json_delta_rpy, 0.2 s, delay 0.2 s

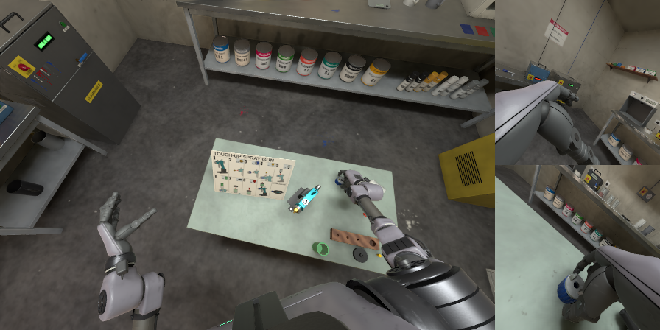R 296 -622 27, 2 -1 -100, 92 -38 3, 37, tips 15 10 124, 24 82 126, 5 43 74, -11 40 66, -27 38 59. L 383 286 451, 78 -52 -36, -61 -76 -22, 96, tips 15 12 123, 26 -105 124, 5 -106 125, -16 -106 122, -40 -102 103. Base. Head -18 69. Camera 213 -17 958, 34 -11 -93, -31 -95 0

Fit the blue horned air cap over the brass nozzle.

{"right": {"grip": 0.30, "thumb": {"thumb_x": 0.0, "thumb_y": 1.0, "thumb_z": 0.0}, "index": {"index_x": -0.2, "index_y": -2.6, "index_z": 0.0}}}
